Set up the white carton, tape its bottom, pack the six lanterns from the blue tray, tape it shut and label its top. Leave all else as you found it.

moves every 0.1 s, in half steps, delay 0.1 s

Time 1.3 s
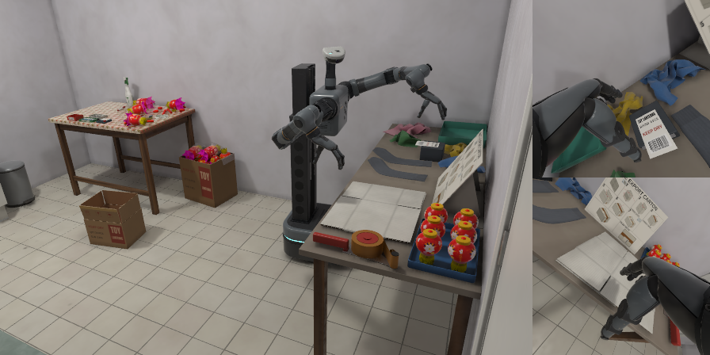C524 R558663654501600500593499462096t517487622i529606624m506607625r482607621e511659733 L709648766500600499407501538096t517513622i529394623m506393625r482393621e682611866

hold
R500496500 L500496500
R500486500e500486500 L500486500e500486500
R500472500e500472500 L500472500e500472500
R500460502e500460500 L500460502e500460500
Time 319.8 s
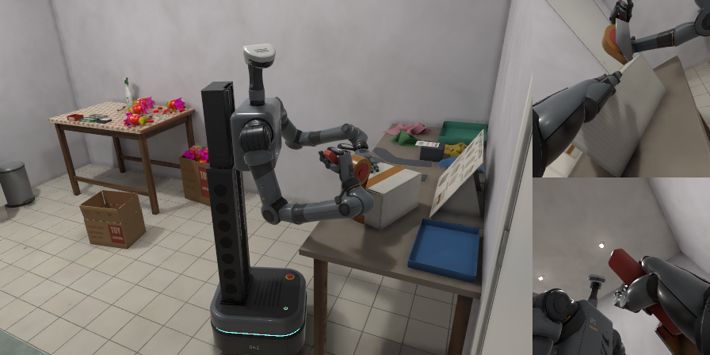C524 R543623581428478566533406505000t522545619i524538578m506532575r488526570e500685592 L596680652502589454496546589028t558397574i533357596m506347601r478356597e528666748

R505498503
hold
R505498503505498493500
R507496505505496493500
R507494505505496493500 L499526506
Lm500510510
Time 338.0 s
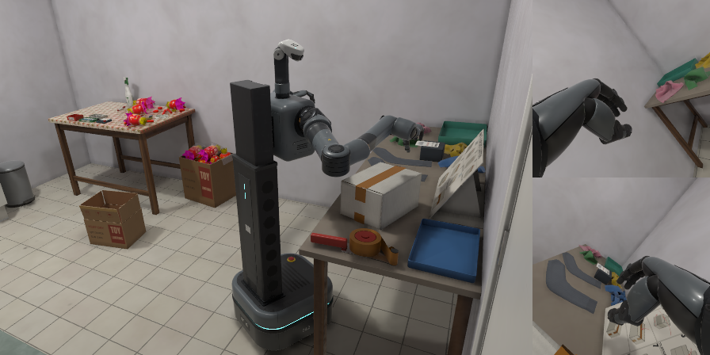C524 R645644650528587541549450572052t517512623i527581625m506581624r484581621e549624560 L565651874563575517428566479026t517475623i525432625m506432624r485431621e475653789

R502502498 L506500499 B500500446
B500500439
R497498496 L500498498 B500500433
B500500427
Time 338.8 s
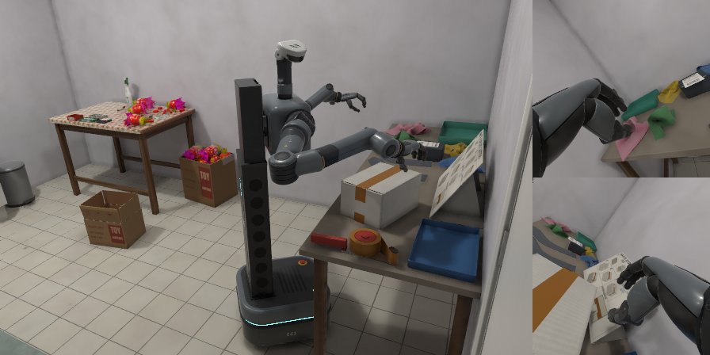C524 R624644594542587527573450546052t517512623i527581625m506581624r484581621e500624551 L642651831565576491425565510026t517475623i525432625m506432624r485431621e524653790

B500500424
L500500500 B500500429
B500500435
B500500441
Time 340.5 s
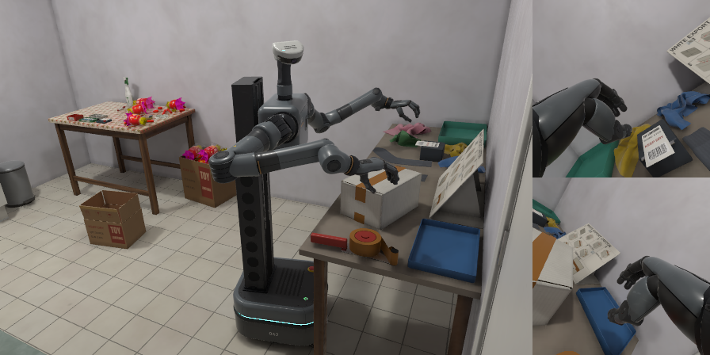C524 R590644557549587511585450518052t517512623i527581625m506581624r484581621e459624558 L688651774558576469433565535026t517475623i525432625m506432624r485431621e563653775

L498508500497500496500
L496518503495500493500
L494534503492500485500
L491550505491498479500
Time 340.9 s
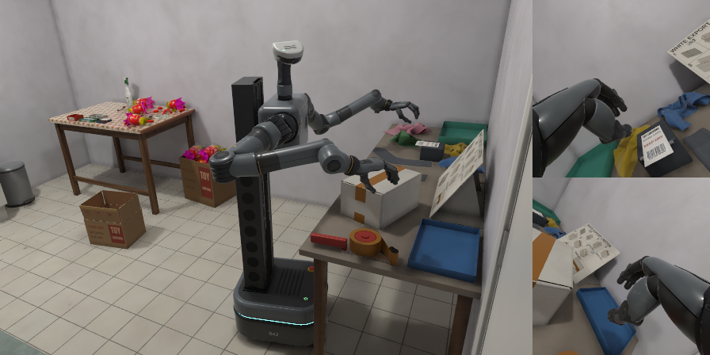C524 R590644557549587511585450518052t517512623i527581625m506581624r484581621e459624558 L687654774562571467437570533026t517475623i525432625m506432624r485431621e562657773

L489562506489498475500
L489564506486500474500
L491564505486500474500
L493556505489500475500
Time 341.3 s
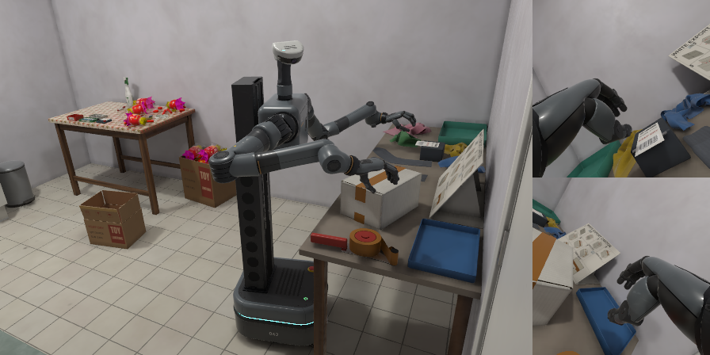C524 R590644557549587510585450518052t517512623i527581625m506581624r484581621e459624558 L685667776574555461452584525026t517475623i525432625m506432624r485431621e561667763

L494540503492500483500
L496526503495500491500
L498512500497500494500
hold
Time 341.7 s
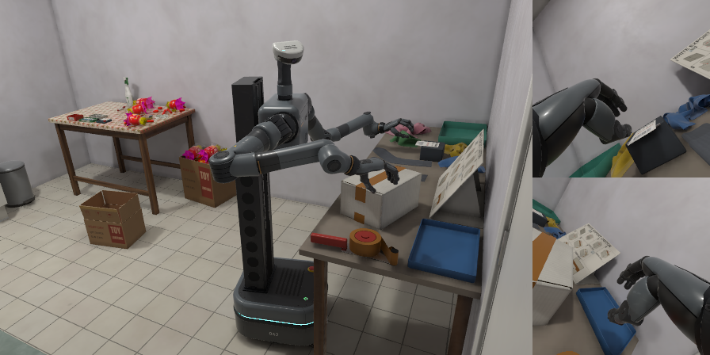C524 R590644557549587510585450518052t517512623i527581625m506581624r484581621e459624558 L685673776579545459460589521026t517475623i525432625m506432624r485431621e563669759

hold
hold
L509518493
L518536487
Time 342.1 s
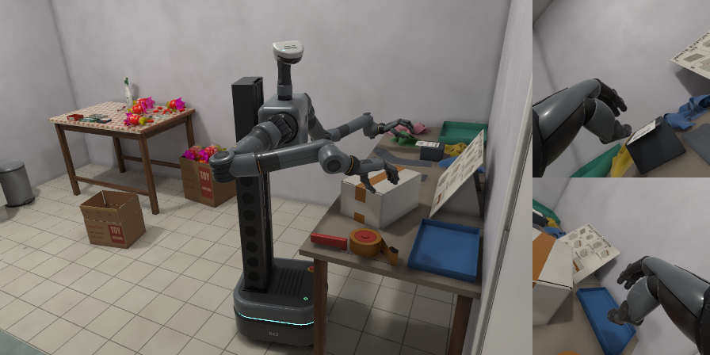C524 R590644557549587511585450518052t517512623i527581625m506581624r484581621e459624558 L685675775579545459460589521026t517475623i525432625m506432624r485431621e563669759

L532550480
L541550476
L541534476
L536514481
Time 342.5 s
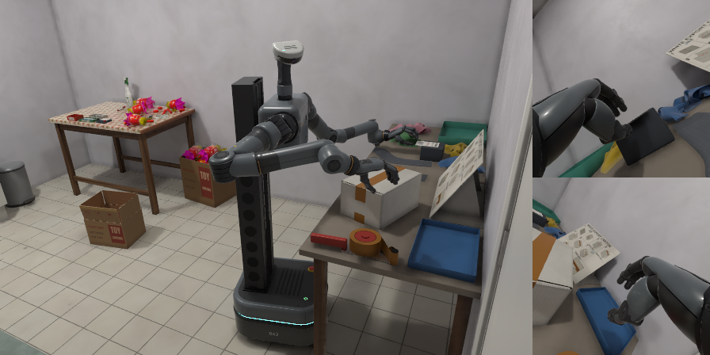C524 R590644557549587510585450518052t517512623i527581625m506581624r484581621e459624558 L693684771579545459460589521026t517475623i525432625m506432624r485431621e573664755

L528502486
L519498491
L509500495
hold
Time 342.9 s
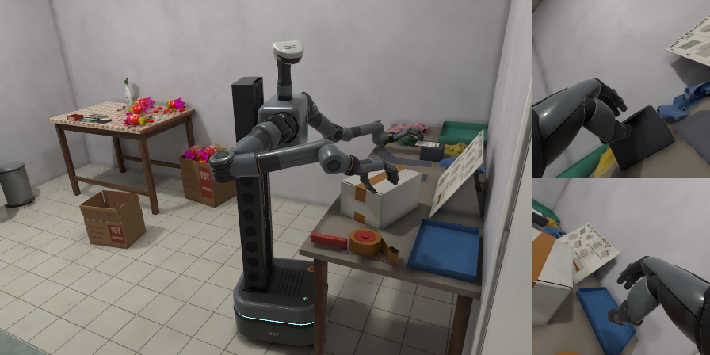C524 R590644557549587510585450518052t517512623i527581625m506581624r484581621e459624558 L698684768579545459460589521026t517475623i525432625m506432624r485431621e578661755

hold
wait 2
Lt501494501i499506500m500506501r499492500
Lt502489500m500507500r499490501
Lt502488500i499506500m500508499r499490501
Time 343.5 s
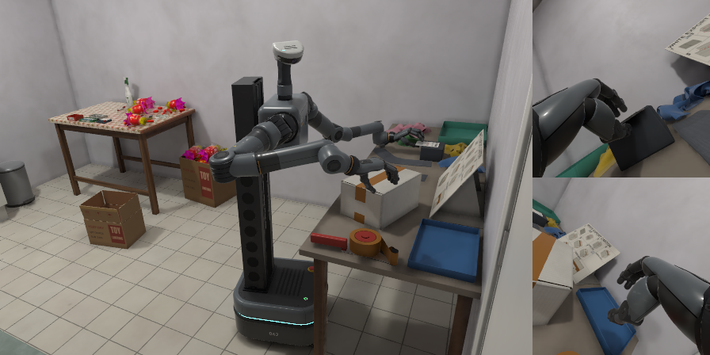C524 R590644557549587511585450518052t517512623i527581625m506581624r484581621e459624558 L698684768579545459460589521016t518470624i525436625m506437625r485425621e578661755

Lt502488499i499508499m500509498r499490500
Li499508498m500509497r499491500
Li499509497m500508497r499493499
Lt501496499i499506498m500507497
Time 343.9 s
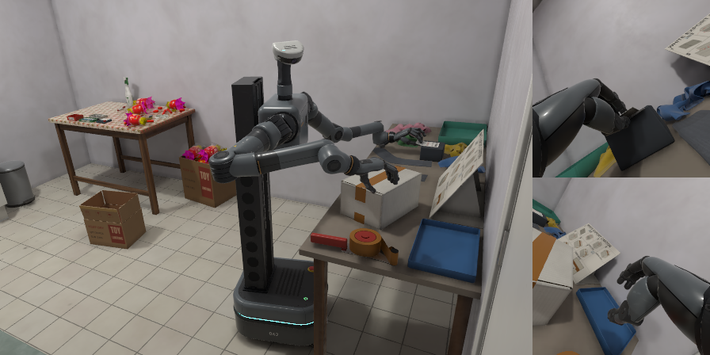C524 R590644557549587511585450518052t517512623i527581625m506581624r484581621e459624558 L697684768579545459460589521000t519460624i524445623m506446623r484414621e578661755

Lt501494498i499508498m500509496
Lt501494497m500509495
Li499508497m500509495
Lt501492497i499509496m500509495
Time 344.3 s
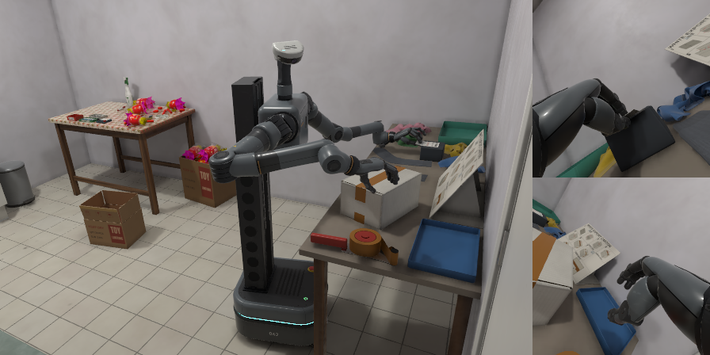C524 R590644557549587511585450518052t517512623i527581625m506581624r484581621e459624558 L698684768579545459460589521000t519462623i524449623m506449621r484412621e578661755

Lt502487495
Lt503483494i499506497m500508495
L498496502
L496486503
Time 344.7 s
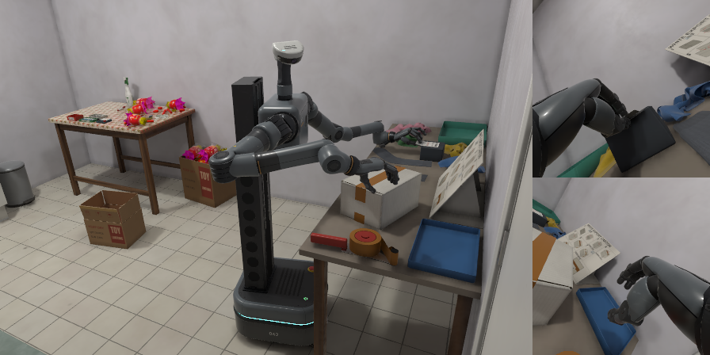C524 R590644557549587510585450518052t517512623i527581625m506581624r484581621e459624558 L698684768579545459460589521000t519462623i524449623m506449621r484412621e578661755

L495468505
L489452506t501494499i500501499m500499500
L484436498t501492498i500503498m500496502e459524512
L479424491t501490498m500494503
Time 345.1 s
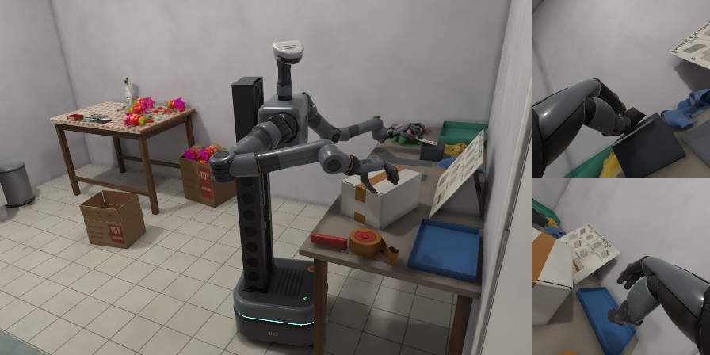C524 R590644557549587511585450518052t517512623i527581625m506581624r484581621e459624558 L695674769579546459460589521000t520460623i524447623m506449621r484412621e572665756

L467406482t502488496i499507497
L458394473t502487495i499510496m500500501
L453394464500504500500t502489495i499510496m500505498
L449400454498508500500
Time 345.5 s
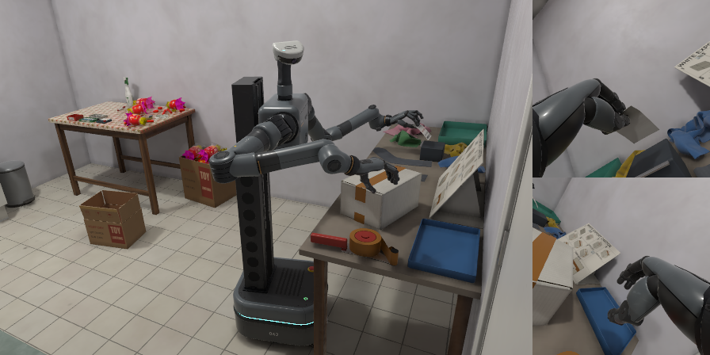C524 R590644557549587511585450518052t517512623i527581625m506581624r484581621e459624558 L687653764579546459459589522000t520459623i524447623m506445623r484412621e560669760

L445426437498518498500
L443450419500530498500e471502512
L441470407500538500500e481502507
L438480398498542500500e488504500
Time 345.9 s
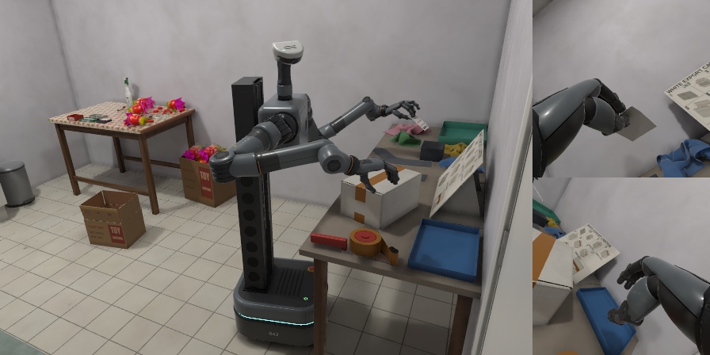C524 R590644557549587511585450518052t517512623i527581625m506581624r484581621e459624558 L674641747570546445464589529000t520460623i524448623m506447623r484412621e553670763

L437484396498544500500e493506495
L437484394500546498500e501506492
L439484393500544498500e507504491
L439484391498544500500
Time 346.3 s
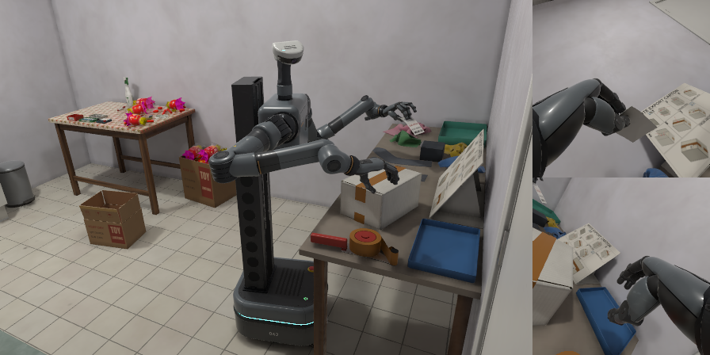C524 R590644557549587510585450518052t517512623i527581625m506581624r484581621e459624558 L660638723550546426475589538000t520460623i524448623m506447623r484412621e552671762

L438486389498546500500
L440490389500548500500
L444492388500548500500
L448496388498548500500
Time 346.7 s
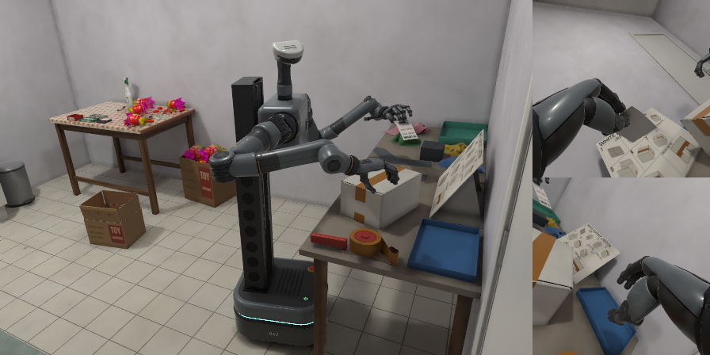C524 R590644557549587510585450518052t517512623i527581625m506581624r484581621e459624558 L647636699522546414488589544000t520460623i524448623m506447623r484412621e556672758

L448498386498548500500e545496472
L448498386500548500500
L448498386500548500500
L448498384500548500500
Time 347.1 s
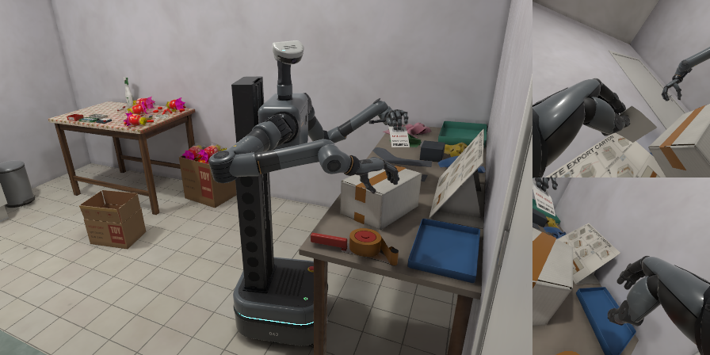C524 R590644557549587510585450518052t517512623i527581625m506581624r484581621e459624558 L634635674490546412505589545000t520460623i524448623m506447623r484412621e566671751

L448500384500548500500
L446502384500548500500
L440504389500550500500
L433508394500550500500e545484427
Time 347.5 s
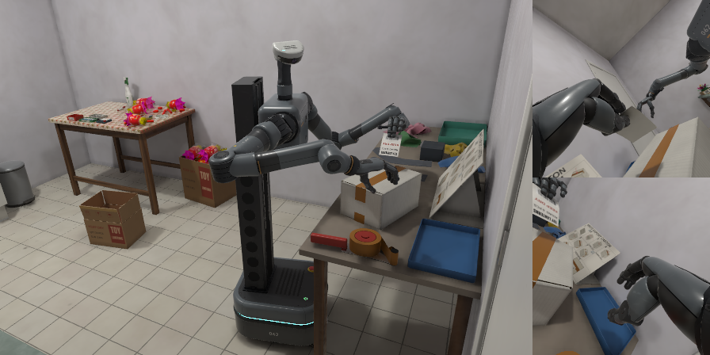C524 R590644557549587510585450518052t517512623i527581625m506581624r484581621e459623558 L621636650459546421520589541000t520460623i524448623m506447623r484412621e578669736

L430512399500548500500e538482426
L433512410500544500500
L449510434500534500500
L466508458500522500500
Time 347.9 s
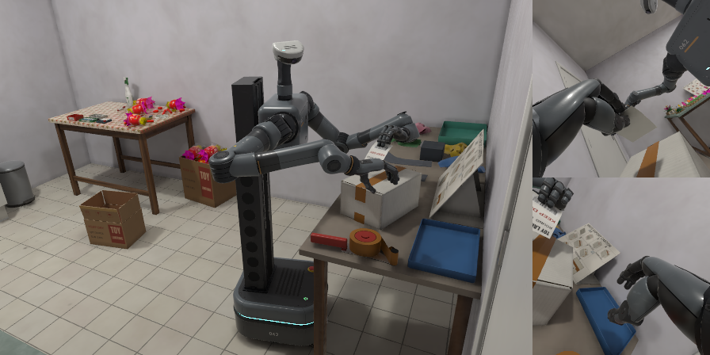C524 R590644557549587510585450518052t517512623i527581625m506581624r484581621e459624558 L607638631436546438532589532000t520460623i524448623m506447623r484412621e585665721

L483504480
hold
hold
hold
